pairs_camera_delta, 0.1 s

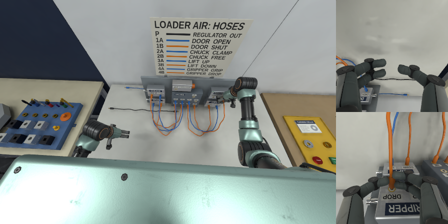R 374 -72 765, 1 26 97, -100 -2 1, 6, tips 0 -13 130, 12 8 131, -12 11 132. L -284 135 685, 3 26 96, -99 -9 6, 22, tips 0 20 129, 12 -19 130, -12 -19 130. Base. Camera 787, 0 -50 -86

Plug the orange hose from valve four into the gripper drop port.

R: position x=+1 y=-8 z=+3 rotation rx=+0.2 ry=+0.1 rz=+0.0 grip=-6 thumb thumb_x=+0 thumb_y=+18 thumb_z=-14 index index_x=+0 index_y=-15 index_z=-10 middle middle_x=+0 middle_y=-17 middle_z=-10 | L: position x=+0 y=+0 z=+0 grip=+1 thumb thumb_x=+0 thumb_y=+0 thumb_z=+0 index index_x=+0 index_y=+0 index_z=+0 middle middle_x=+0 middle_y=-1 middle_z=+0 | base forward=+0 left=+0 turn_left=+0.0
